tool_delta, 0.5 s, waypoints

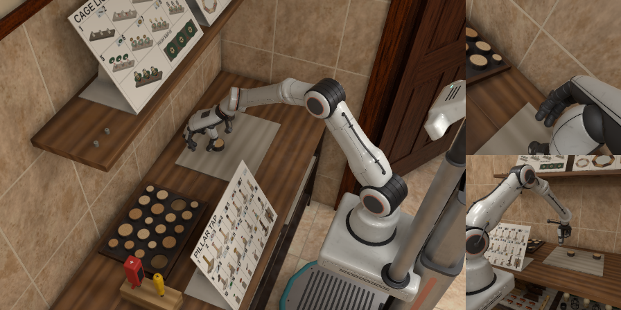R -118 1432 1347, -4 100 -1, -99 -4 15, 39, tips 22 36 176, 33 97 178, 8 96 178, -14 57 93, -30 56 85. Base. Camera 1523, 1 74 67, 100 -1 0

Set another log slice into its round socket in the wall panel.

R307451496500498518499t500500500i500500500m500500500r500500500l500500500 B500500500
